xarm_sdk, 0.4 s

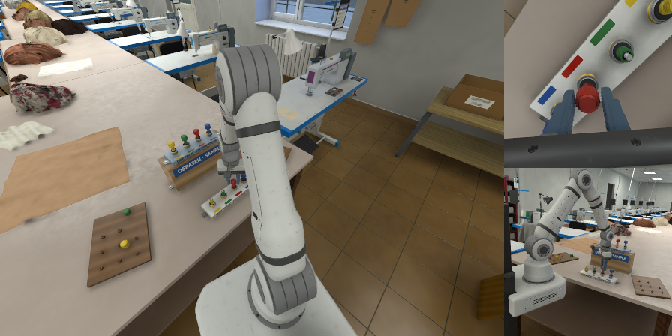R 503 -58 79, 0 0 -100, 43 90 0, 30. Base. Camera -5 113 730, 61 -32 -73, -46 -89 0
arm.set_servo_cartesian([503.1, -58.1, 79.2, 179.9, -0.1, 154.6])
arm.set_gripper_position(232)
base.move(0.0, 0.0, 0.0)

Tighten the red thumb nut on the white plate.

arm.set_servo_cartesian([503.2, -58.4, 79.5, 180.0, -0.2, 159.7])
arm.set_gripper_position(122)
base.move(0.2, 0.0, 0.0)
